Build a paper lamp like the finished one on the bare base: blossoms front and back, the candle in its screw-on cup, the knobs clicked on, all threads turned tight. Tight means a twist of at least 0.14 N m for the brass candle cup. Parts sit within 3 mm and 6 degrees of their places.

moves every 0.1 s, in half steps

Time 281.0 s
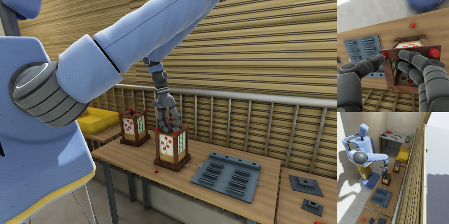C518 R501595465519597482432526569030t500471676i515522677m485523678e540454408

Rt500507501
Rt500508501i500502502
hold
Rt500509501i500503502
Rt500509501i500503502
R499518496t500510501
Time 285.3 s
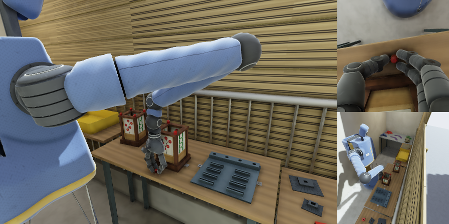C518 R480647455500600500429500570014t500481676i515517678m485519678e560505408

Ri500495500m500496500
Rt500505500i500495500m500496500
Rt500505500i500495500m500496500
Rt500501500i500499500m500501500
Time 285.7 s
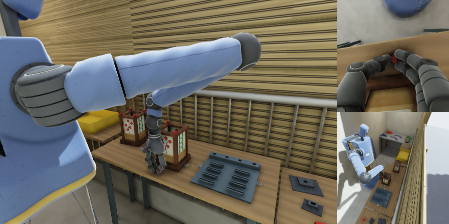C518 R480647455500600500429500570007t500485677i515513679m485516678e560505408

Rt500502498i500497498m500498499
Rt500504497i500496497m500496498
Ri500496498
R498486501t500503499i500498499m500497499
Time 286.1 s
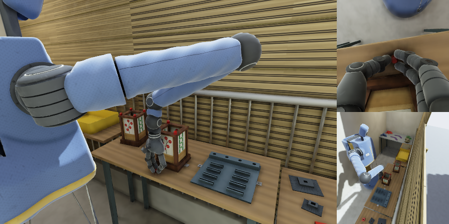C518 R480647455500600500429500570006t500485676i515512677m485515678e560505408

R498464501i500499500
R497442500i500498500
R497426500e493436480
R498418501t500504499e491426477
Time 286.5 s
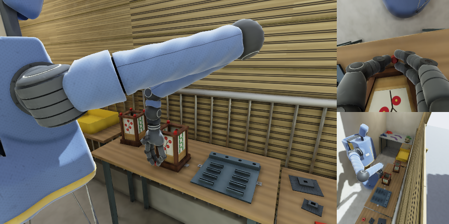C518 R480635455500600500429500570006t500485676i515512678m485515678e560496405

R497414502i500497499m500497499e490428472
R497416500t500505499m500496499e490432468
R497414500e487432465
R500414503e488434462
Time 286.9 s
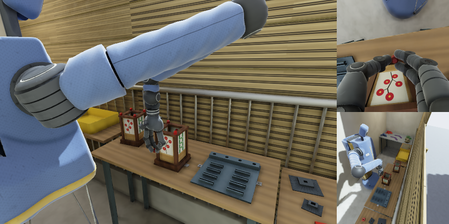C518 R480614455500600501429500571006t500486677i515512678m485515678e557480398

R503410505t500504498e484436460
R515408511e485436452
R527412520e485440447
R543426533
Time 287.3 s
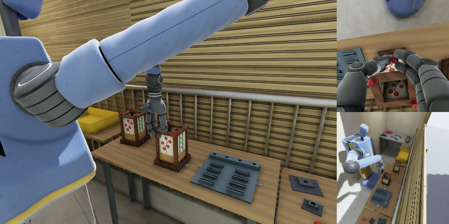C518 R485595458500600500429500570006t500486676i515512678m485515678e554466388

R561444545
R574464553
R578480555499500498500e498496497
R581492556498500497500e497496510
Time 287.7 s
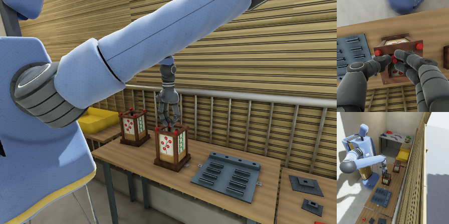C518 R502588470500600499429500571006t500486676i515512678m485515678e553463382

R579496557e499504516
R578502555e500508517
R574504553e499508520
R556510541500500497500
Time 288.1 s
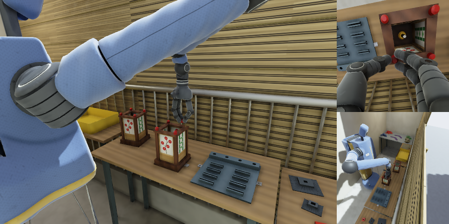C518 R518588481500600498429501571006t500486676i515512678m485515678e553464386

R531520523
R511520509
R502512503
hold
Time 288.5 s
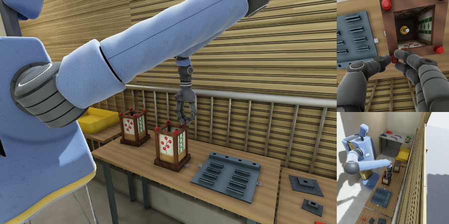C518 R522592483501600498429502571006t500486676i515512678m485515678e554467388

hold
hold
R497502500
R496506498
R496508498
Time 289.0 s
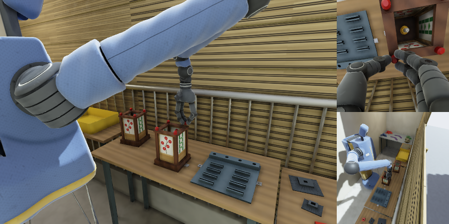C518 R521593483501600499429502571006t500486676i515512678m485515678e554467388

R497508500
R497506500
R497506500
R497506500
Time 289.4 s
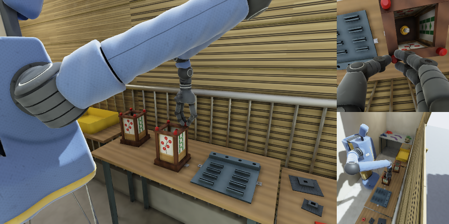C518 R521594483501600499429502571006t500486676i515512678m485515678e555468389

R497506500
hold
hold
hold
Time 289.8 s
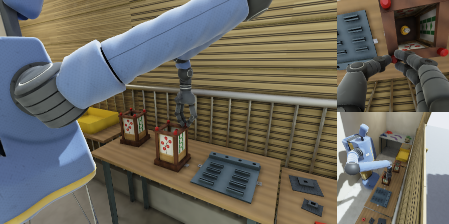C518 R521595483501600499429502571006t500486676i515512678m485515678e555469389

Rt500502499i500498499m500498499
Rt500499500i500499500m500499500
Rt500498500i500502500m500502500
Rt500497500i500503500m500503500
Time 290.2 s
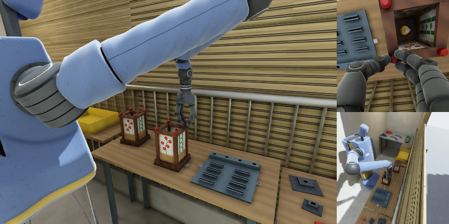C518 R521595483501600499429502571008t500484677i515513678m485516678e555469389

Rt500497500i500505500m500505500
Rt500492500i500511500m500509500
Ri500510500m500508500
Ri500507500m500504500
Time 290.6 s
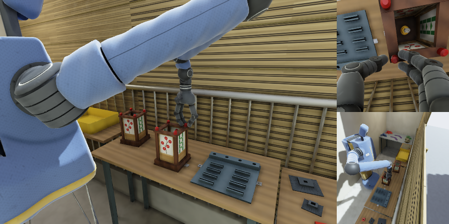C518 R521595483501600499429502571024t500477677i515522678m485524678e555469389

hold
Rt500499500m500499500
R495490503498500497500
R492474506497500495500
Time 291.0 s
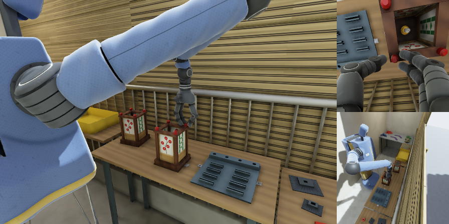C518 R521594483502600498429503571026t500475677i515524678m485524678e554468390

R483472514490500490500
R476488524483500483500e451460598
R472506530482500481500e442466616
R476512522484500484500e449474594
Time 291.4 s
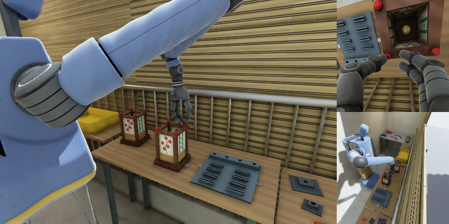C518 R517592488513598487430519569026t500475677i515524678m485524678e546461406

R485518510490500490500e463482563
R493522505e478488535
R497526500e493500517
R497532500e504514509
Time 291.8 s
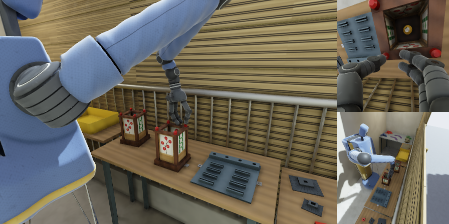C518 R516594489518597483432524569028t500473676i515524678m485524678e539457416

R497536500e511522505
hold
Rt500504502
Rt500505502
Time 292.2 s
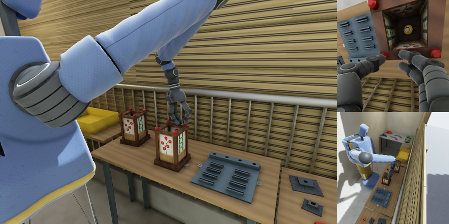C518 R516595489519597482432526569029t500472676i515522677m485524678e538457418

Rt500506502i500502501
hold
Rt500507501i500502501
Rt500507501
Ri500502501
Rt500507501
R498530497t500500501i500509501m500506500
